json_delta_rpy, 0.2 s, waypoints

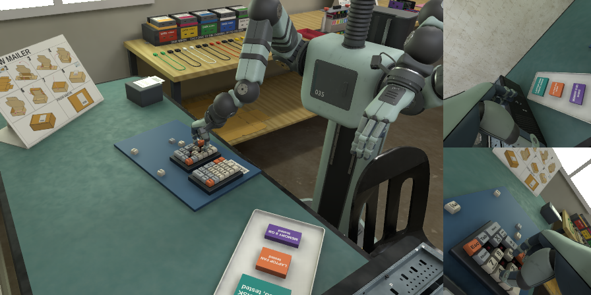R 467 -220 67, 0 -1 -100, -1 -100 1, 18, tips 13 18 105, 13 60 105, 6 36 61, -8 34 55. L 439 282 309, 0 0 -100, -100 0 0, 81, tips 13 10 103, 18 -89 104, 3 -89 105, -11 -90 102. Base. Camera 1069 532 686, -57 -62 -55, -74 67 2

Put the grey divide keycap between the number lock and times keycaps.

{"right": {"position": {"x": 6.2, "y": -95.2, "z": 2.6}, "rotation": {"roll": -0.1, "pitch": 0.2, "yaw": 5.4}, "grip": 0.21, "thumb": {"thumb_x": 0.1, "thumb_y": 0.6, "thumb_z": 0.0}, "index": {"index_x": 0.3, "index_y": 0.5, "index_z": 0.9}, "middle": {"middle_x": 0.0, "middle_y": 0.4, "middle_z": 0.8}, "ring": {"ring_x": 0.0, "ring_y": 0.2, "ring_z": -0.7}}, "left": {"position": {"x": 0.3, "y": -0.5, "z": 0.0}, "rotation": {"roll": 0.1, "pitch": 0.0, "yaw": 0.0}}, "base": {"forward": -0.4, "left": -0.5, "turn_left": 0.0}}
